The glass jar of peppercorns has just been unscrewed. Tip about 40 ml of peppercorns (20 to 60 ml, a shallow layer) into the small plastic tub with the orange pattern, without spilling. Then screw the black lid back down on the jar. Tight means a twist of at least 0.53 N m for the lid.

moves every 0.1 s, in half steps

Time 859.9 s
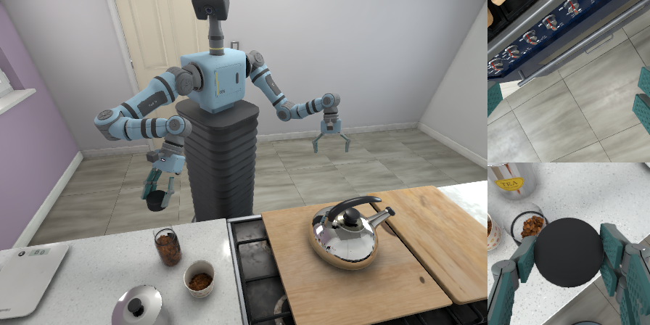C538 R433626374470577444412499547059e392587418 L602642462511591460410526534120e557619520

hold
hold
R500500502
R502500500
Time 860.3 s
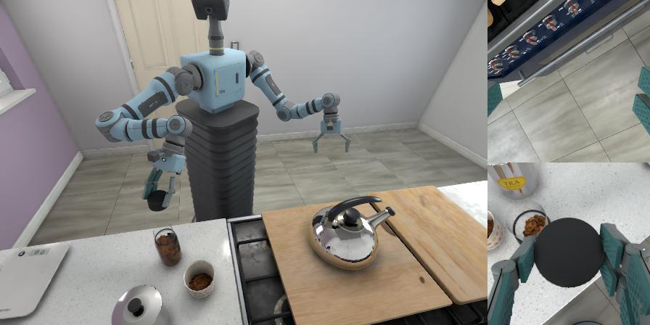C538 R434626374471577444411500546059e393589419 L602642462511591460410526534120e557619520

R505500491498496500500
R508502483496492501500
R516506471492486501500
R522506458488480502500
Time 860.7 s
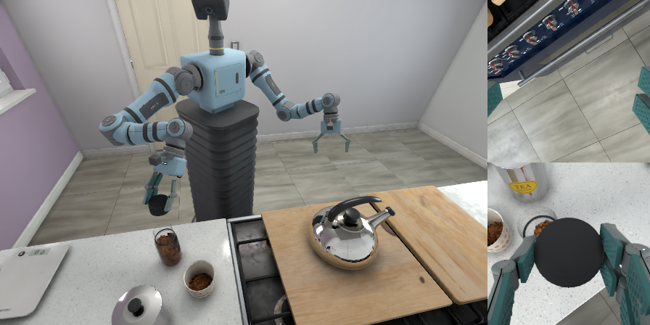C538 R436627370473576440409500541059e394593419 L602642462511591460410526534120e557619520

R525508450486476504500
R525508450486476504500
R518508459488482504500
R510510470490488503500
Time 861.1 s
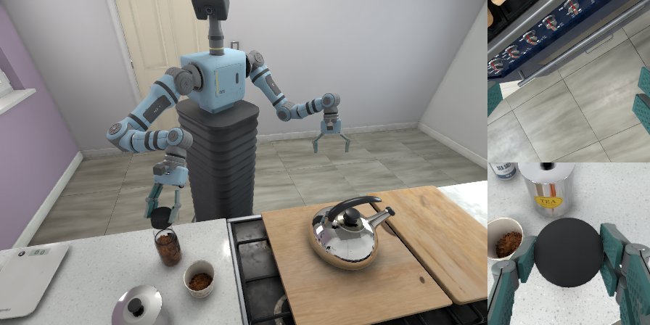C538 R440629359481570431404500526059e396600421 L602642462511591460410526534120e557619520

R504510483
R501508494
R500508498
R500508500
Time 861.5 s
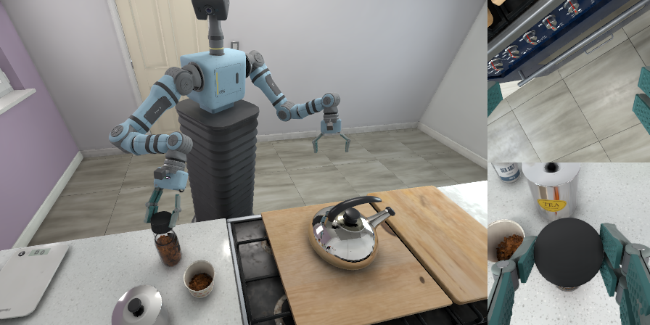C538 R441631357482568429403500524059e397602422 L602642462511591460410526534120e557619520

R500508500
R500506498
R499504494
R499502492
